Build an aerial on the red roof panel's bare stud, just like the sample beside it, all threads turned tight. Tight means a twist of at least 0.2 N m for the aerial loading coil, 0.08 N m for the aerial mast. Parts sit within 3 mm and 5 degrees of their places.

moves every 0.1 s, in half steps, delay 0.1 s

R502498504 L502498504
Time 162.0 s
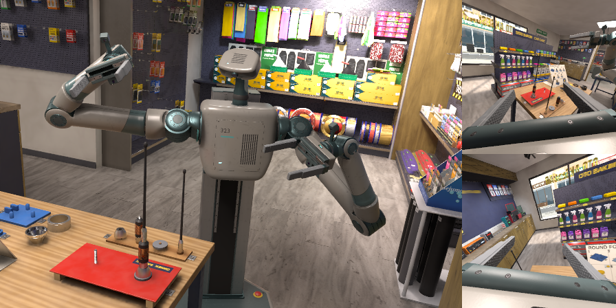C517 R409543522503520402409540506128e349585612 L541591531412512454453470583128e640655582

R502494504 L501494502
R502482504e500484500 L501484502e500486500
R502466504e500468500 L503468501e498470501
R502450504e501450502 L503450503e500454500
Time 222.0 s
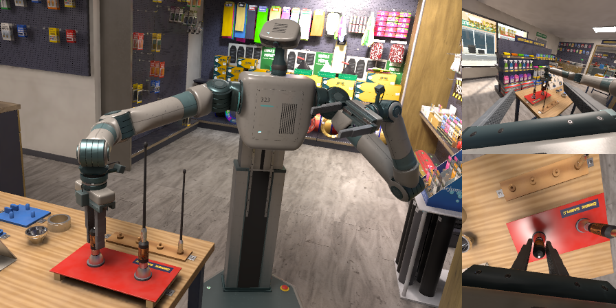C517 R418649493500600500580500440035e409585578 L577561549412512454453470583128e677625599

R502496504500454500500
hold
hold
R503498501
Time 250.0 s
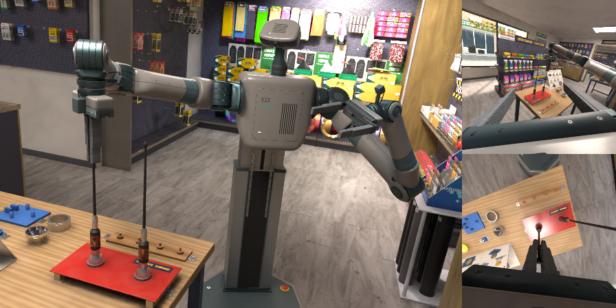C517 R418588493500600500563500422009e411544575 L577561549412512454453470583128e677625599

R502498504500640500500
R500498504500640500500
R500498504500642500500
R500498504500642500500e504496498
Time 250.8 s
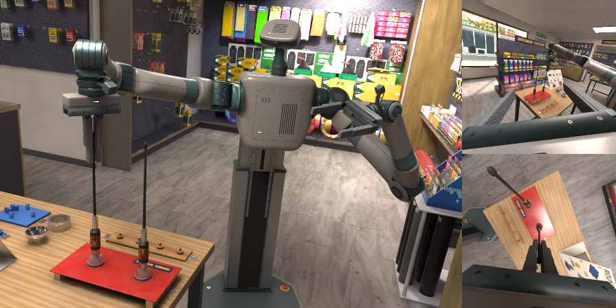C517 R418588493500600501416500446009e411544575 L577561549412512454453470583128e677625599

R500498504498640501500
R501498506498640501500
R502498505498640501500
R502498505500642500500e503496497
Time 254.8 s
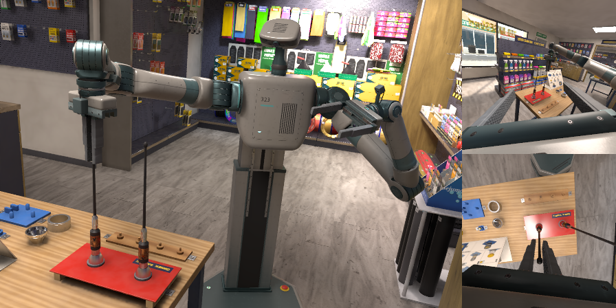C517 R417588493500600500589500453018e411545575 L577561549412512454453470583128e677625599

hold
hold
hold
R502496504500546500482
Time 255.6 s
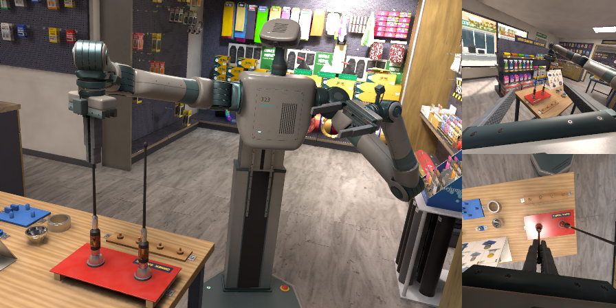C517 R418588493500600500577500437009e411545575 L577561549412512454453470583128e677625599

R502498504500640500500
R502498504500640500500
R500498504500640500500
R500498504500640500500
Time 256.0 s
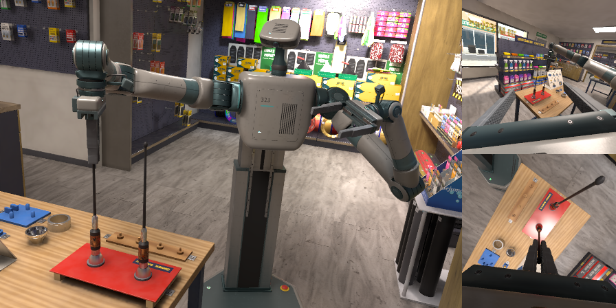C517 R418588493500600500505500400009e411545575 L577561549412512454453470583128e677625599

R500498504500640500500
R502498504500642500500
R500498504500642500500
R500498504500642500500e503496497
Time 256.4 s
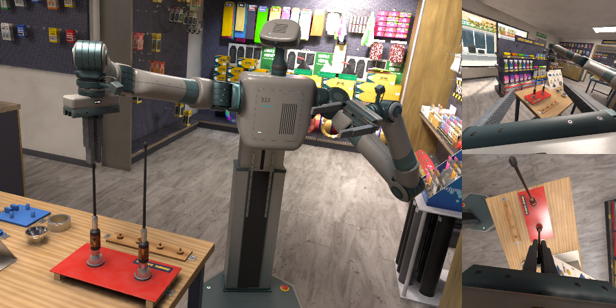C517 R418588493500600500429500429009e411545575 L577561549412512454453470583128e677625599

R500498504500640500500
R502498504500640500500
R502498504500640500500
R502498504500640500500
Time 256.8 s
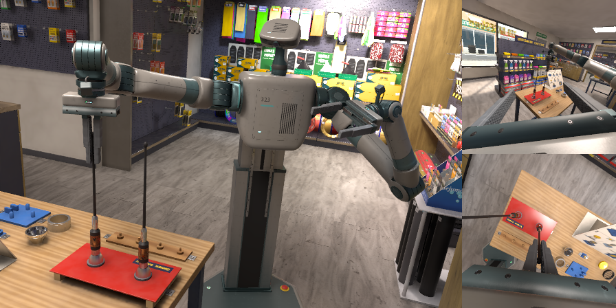C517 R418588493500600500400500505009e411544575 L577561549412512454453470583128e677625599

R501498506501640502500
R501498506501640502500
R502498505501642502500
R502498504498642501500e502494499
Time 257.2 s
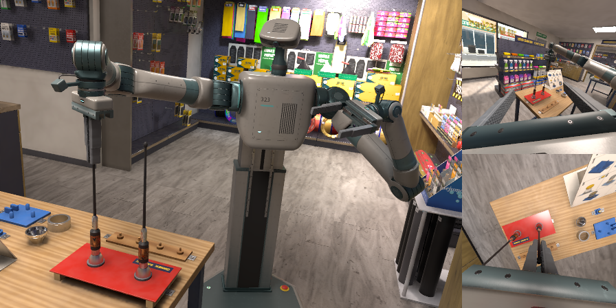C517 R417588493500600500437500578009e411545575 L577561549412512454453470583128e677625599

R502498504498642501500
R502498504500640500500
R502498504500640500500
R502498504500640500500
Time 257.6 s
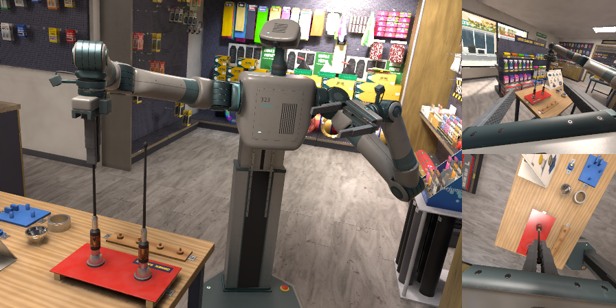C517 R417588493500600500516500599009e411544575 L577561549412512454453470583128e677625599

R502498504500626500500
R502498504500548500500
R502498504500458500510
R502498504500392500500
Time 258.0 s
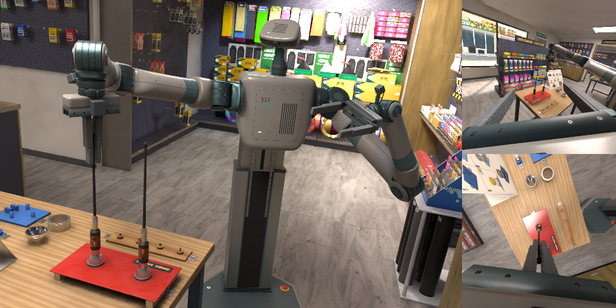C517 R417588493500600500576500565009e411545575 L577561549412512454453470583128e677625599

R502498504500366500500
R503498503498360501500
R503496503498360501500e504498494
R503496503498360501500
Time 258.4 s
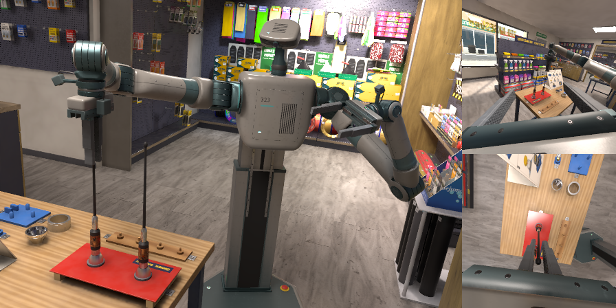C517 R417588493500600500516500599019e411545575 L577561549412512454453470583128e677625599

R503496503500360500500
R502498504500360500500
R502498504500360500500
R501496502498360501500e504496494
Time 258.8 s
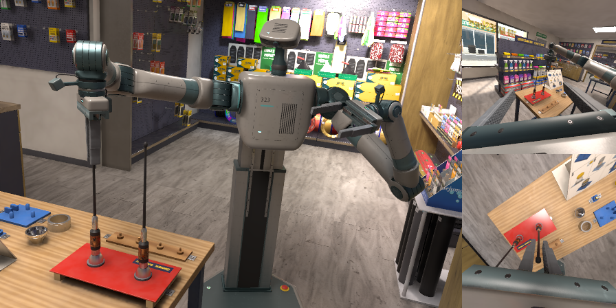C517 R417588493500600500438500578019e411545575 L577561549412512454453470583128e677625599

R502496504498360501500
R503496503500360500500
R503498503500360500500
R503498501500360500500
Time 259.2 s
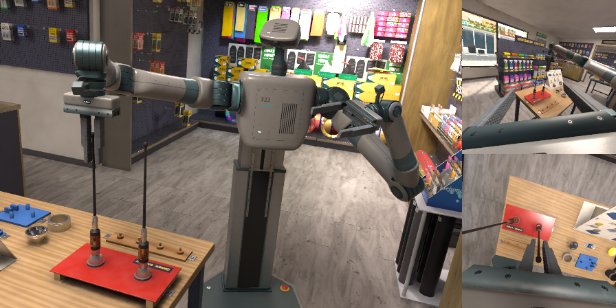C517 R417588493500600500400500506019e411545575 L577561549412512454453470583128e677625599

R501498502500362500500
R502496504500362500500
R502496504500360500500e506494493
R503496503500360500500
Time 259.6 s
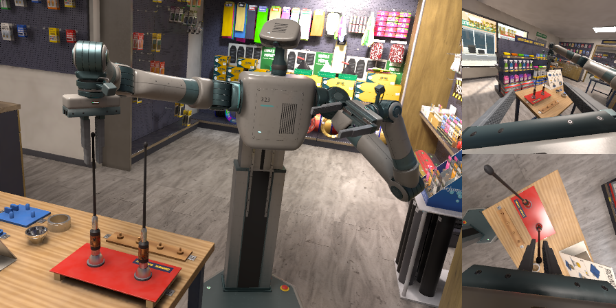C517 R417588493500600500428500431019e411545575 L577561549412512454453470583128e677625599

R502496504500360500500
R502498504500360500500
R502498504500360500500
R502498504500360500500
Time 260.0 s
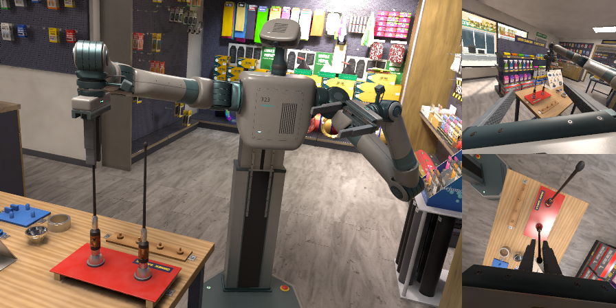C517 R417588493500600500503500400019e411545575 L577561549412512454453470583128e677625599

R503496503500368500500
R503496503500406500500
hold
hold
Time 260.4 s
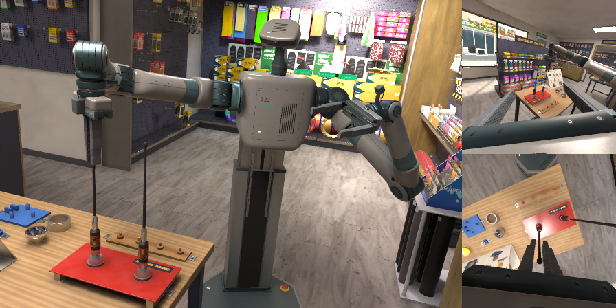C517 R417588493500600500571500430019e411545575 L577561549412512454453470583128e677625599

R502498504500498500500
hold
R502498504500508500481
R502496504500544500500
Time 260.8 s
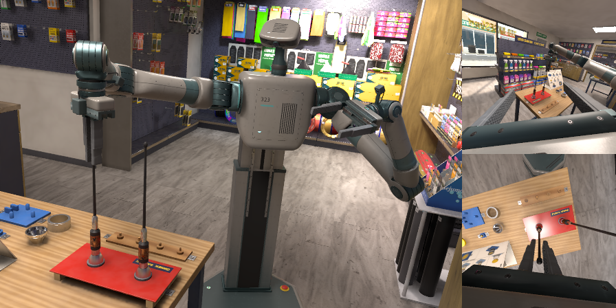C517 R417588493500600500576500435019e411545575 L577561549412512454453470583128e677625599

R502496504500586500500e505494496
R502496504500618500500
R502496504500630500500
R502496504500634500500
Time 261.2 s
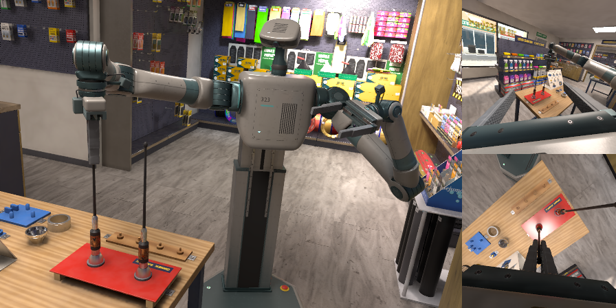C517 R418588493500600500536500407009e411545575 L577561549412512454453470583128e677625599

R502496504500634500500
R502496504500634500500
R500496504500632500500
R500496504500632500500e504496498
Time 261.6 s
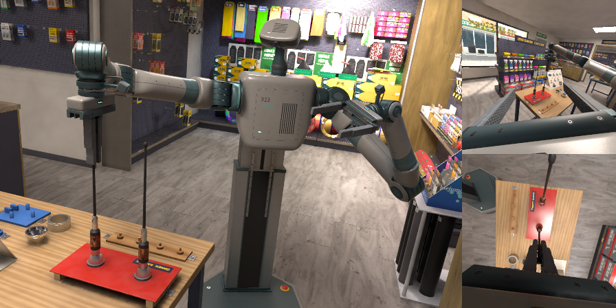C517 R418588493500600500458501409009e411545575 L577561549412512454453470583128e677625599

R500496504500632500500
R502496504500634500500
R502496504498634501500
R502496504498634501500
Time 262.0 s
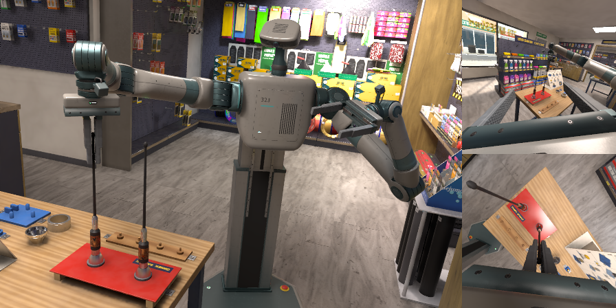C517 R418588493500600501406501466009e411545575 L577561549412512454453470583128e677625599

R500496504500634500500
R501496506500634500500
R502496505500632500500
R502496505500632500500e504494494
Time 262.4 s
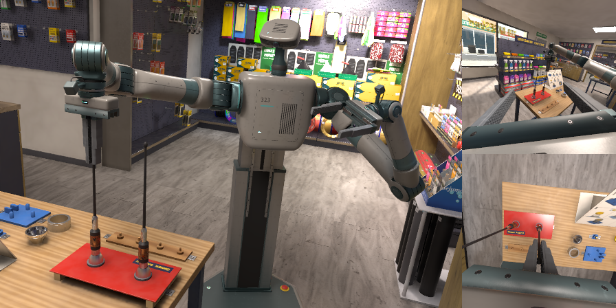C517 R417588493500600500410500543009e411545575 L577561549412512454453470583128e677625599

R502496504500632500500
R502496504501634502500
R502496504501634502500
R502496504501634502500
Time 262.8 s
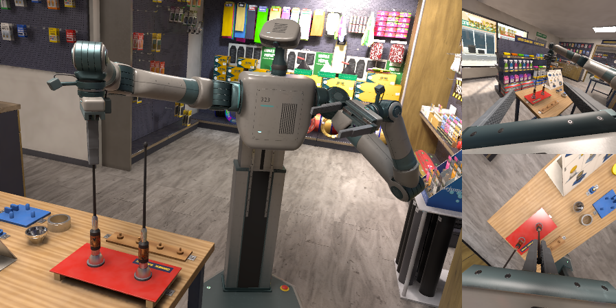C517 R417588493500600500467500595009e411545575 L577561549412512454453470583128e677625599

R502496504500634500500
R502496504500634500500
R502496505500630500500
R502496504500614500500e505494496
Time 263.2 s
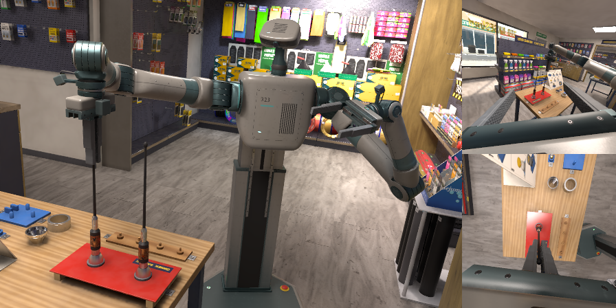C517 R417588493500600500545500590009e411545575 L577561549412512454453470583128e677625599

R503496503501594502500
R503496503500570500500
R503496503500550500500
R503496503500532500500
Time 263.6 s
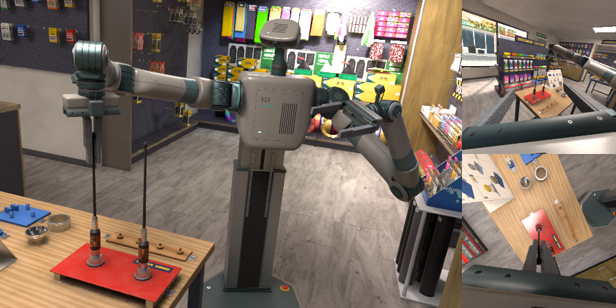C517 R417588493500600500584500554009e411544575 L577561549412512454453470583128e677625599

R502496504500520500500
hold
hold
hold
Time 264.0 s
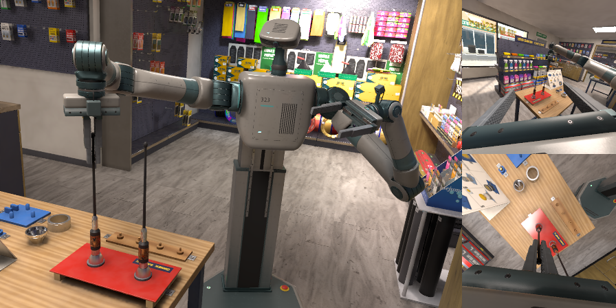C517 R417588493500600500590500544009e411544575 L577561549412512454453470583128e677625599

R503496503500500500513
hold
hold
hold
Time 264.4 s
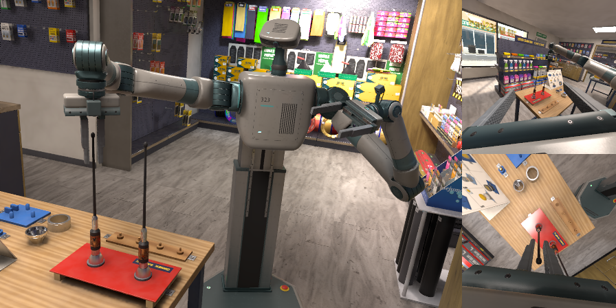C517 R417588493500600500590500544022e411544575 L577561549412512454453470583128e677625599

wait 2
R490498526
R480500548498496501503
R474510560491472500500
R479524553481442497504
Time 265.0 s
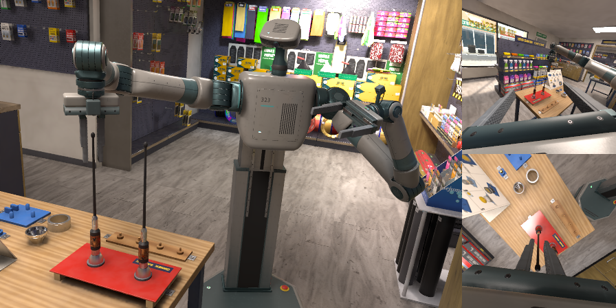C517 R415589497500600500589500545025e408545578 L578561548412512454453470583128e677625599

R488538533473416499500
R497544519468402501504
R503546507463398505500
R505544502463398510504
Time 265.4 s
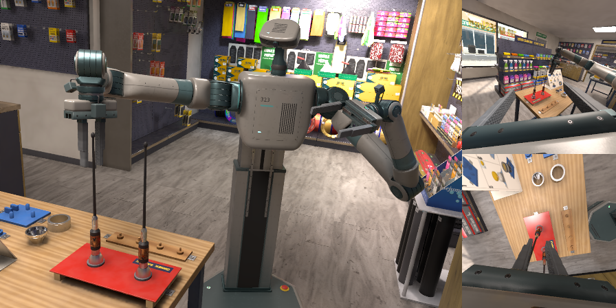C517 R413595503504599485558510581033e398551592 L577561549412512454453470583128e677625599

R503544503461398515500
R503542503459400520504
R502544505457402526500
R504544505456404530503
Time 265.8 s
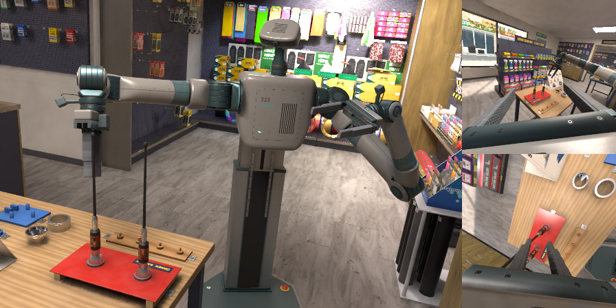C517 R413604503510594466501534594041e391558606 L577561549412512454453470583128e677625599

R504544505454406535500
R504542505453408538500
R502542505451410543500
R502542505451414548500
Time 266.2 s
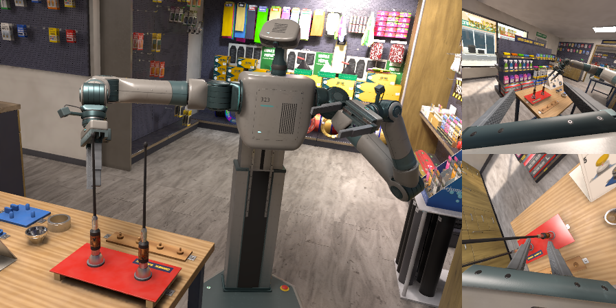C517 R414612503515585449445550567044e387561619 L577561549412512454453470583128e677625599

R502542505449418553500
R502540505448420556500
R502540505448424560500e495510548 Le497502499
R503540503448428562500
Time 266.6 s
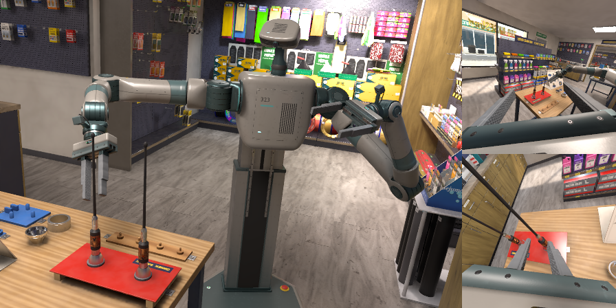C517 R414619504520572434409539515044e385562631 L577561549412512454453470583128e677625599

R509544490451438558500
R512548473459452551500
R517546453473470534500
R522538440486484517500
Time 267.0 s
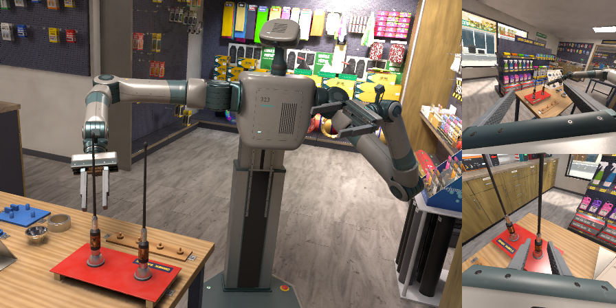C517 R415627501523559423403506475044e384564635 L577561549412512454453470583128e676625599

R520526445
R515520459
R508510474
R506506484
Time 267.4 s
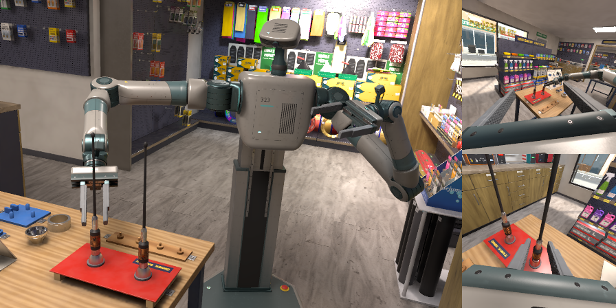C517 R418633492524558422404500471044e386565625 L577561548412512454453470583128e676625599

R505502491
R504502494498500501460
R503500497498500501460
R503498501500500500460
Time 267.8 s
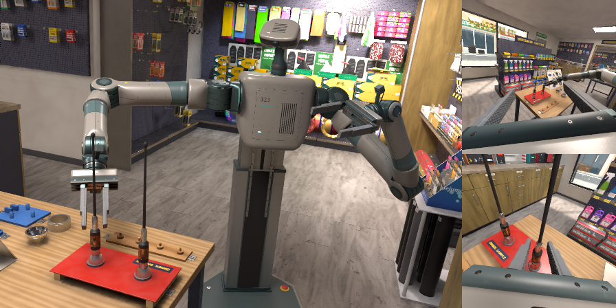C517 R418634490524557422404500471027e386566621 L577561549412512454453470583128e676625599

R501496502500500500486
hold
hold
hold
R501498502501508502500
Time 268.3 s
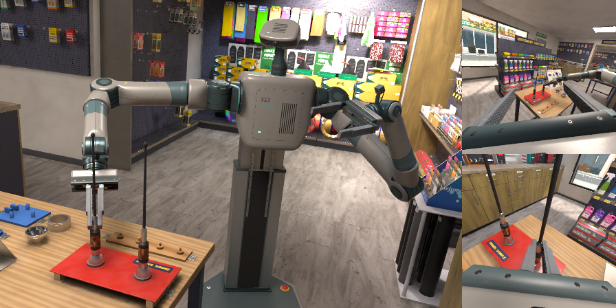C517 R419634490524557422404500471014e386566621 L577561549412512454453470583128e676625599

R499498503501516502500
R498498501500524500500
R498498501500530500500
R496498502500534500500
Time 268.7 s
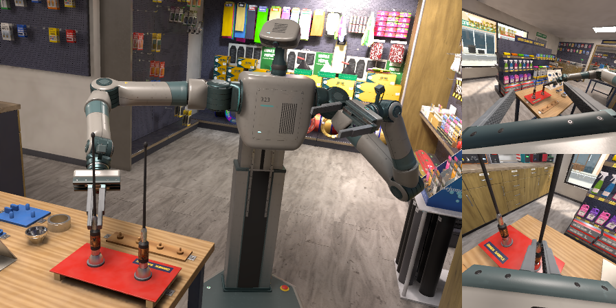C517 R418634489518557420403500478014e386566621 L577561549412512454453470583128e676625599

R496498502500534500500
R496496502500530500500
R498496501500522500500
hold
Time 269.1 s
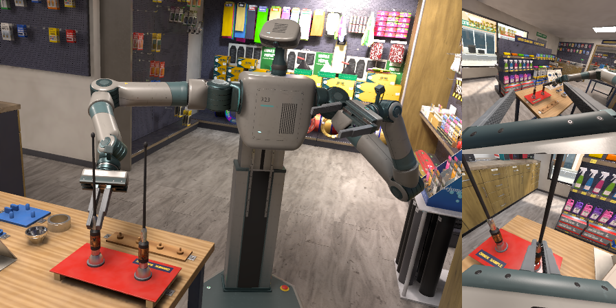C517 R418634489502557418400500497014e387566620 L577561549412512454453470583128e676625599

hold
hold
hold
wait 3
R501496502500500500520
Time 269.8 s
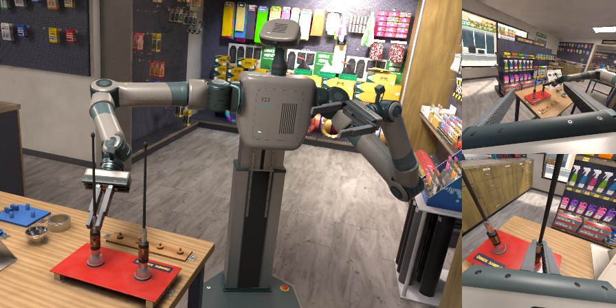C517 R418634489499557418400500501014e387567619 L577561549412512454453470583128e676625599

hold
hold
hold
hold
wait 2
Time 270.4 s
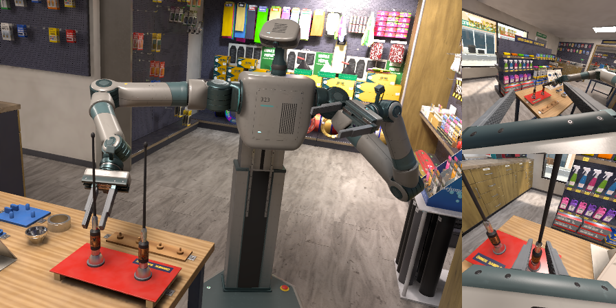C517 R417634489499558418400500502034e387567619 L577561549412512454453470583128e676625599

R501498502
R503498501
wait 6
R501492523
R504484549500500500513
R504472579
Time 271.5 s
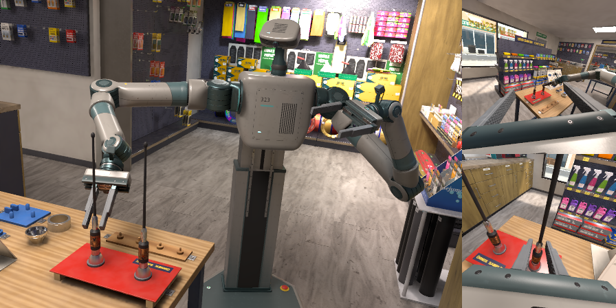C517 R418634490499558418400500501034e387567619 L577561549412512454453470583128e676625599

R505462601500500500523
R507456611
R510452613500500500500
R511452604
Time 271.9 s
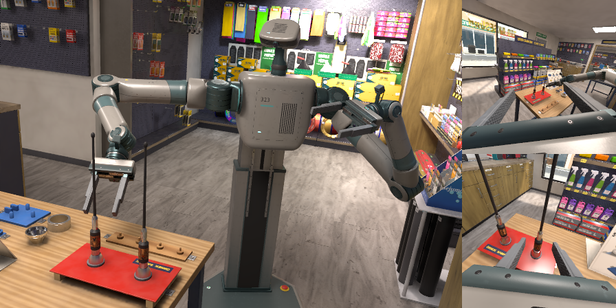C517 R418628505499558418400500502071e384563634 L577561549412512454453470583128e676625599

R510456594
R507468571
R506478548
R504488524
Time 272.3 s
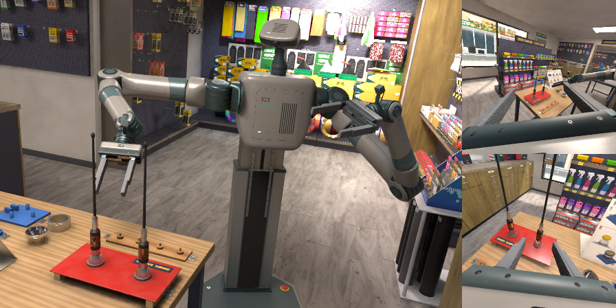C517 R419621521498557418400500502071e384559650 L577561549412512454453470583128e676625599

hold
hold
hold
hold
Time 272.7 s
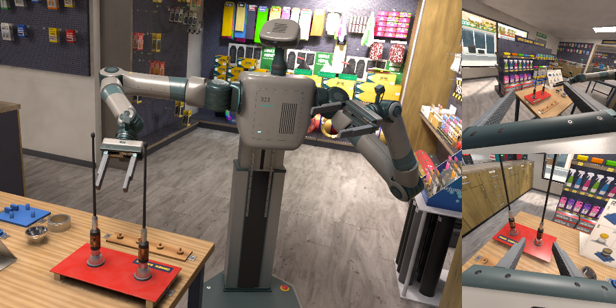C517 R420620524499558418400500502071e384559653 L577561549412512454453470583128e676625599

hold
hold
hold
hold
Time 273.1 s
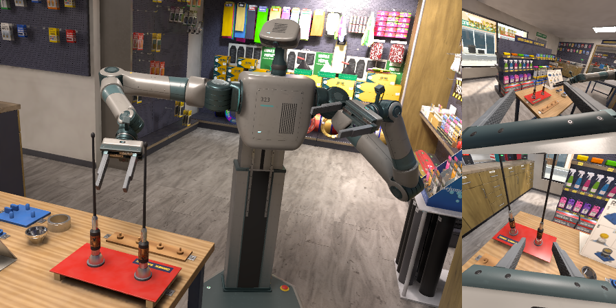C517 R420620524499558418400500502071e384559653 L577561549412512454453470583128e676625599

hold
hold
hold
hold
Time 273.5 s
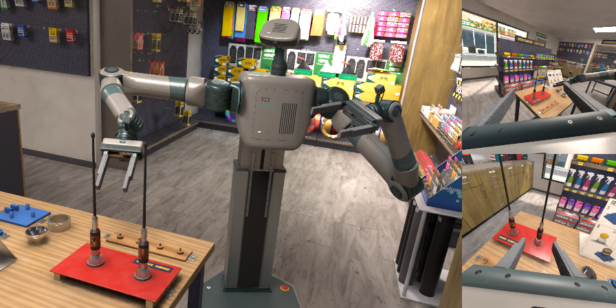C517 R420620524499558418400500502071e384559653 L577561549412512454453470583128e676625599

done
